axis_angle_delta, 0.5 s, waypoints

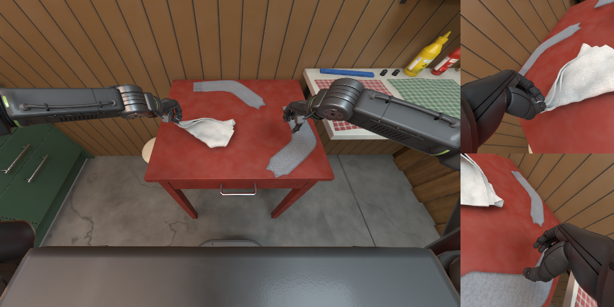R 505 -202 932, 0 0 -100, 97 26 0, 39, tips 13 13 105, 17 66 106, 3 65 105, -10 66 102, -23 68 92. L 556 197 902, 8 -6 -100, -95 31 -9, 1, tips 15 -36 103, 18 -48 105, 4 -50 105, -11 -45 102, -23 -46 92. Base. Head 0 57. Camera 123 0 1349, 54 0 -84, 0 -100 0

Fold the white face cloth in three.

right position: 0.0 0.0 0.0; rotation: -0.83 -0.38 0.40 0.3; gripper: 4.1; thumb: 0.0 0.0 0.0; index: 0.0 0.0 0.0; middle: 0.0 0.1 0.0; ring: 0.0 0.0 0.0; little: 0.0 0.0 0.0
left position: -0.5 4.3 -4.8; rotation: 0.75 -0.24 -0.61 2.3; gripper: 0.0; thumb: -0.1 -1.0 -0.3; index: -0.1 0.7 -0.3; middle: 0.0 0.5 -0.2; ring: 0.0 0.1 0.0; little: 0.0 0.0 0.0
base: 0.0 0.0 0.0
head: 0.1 0.0
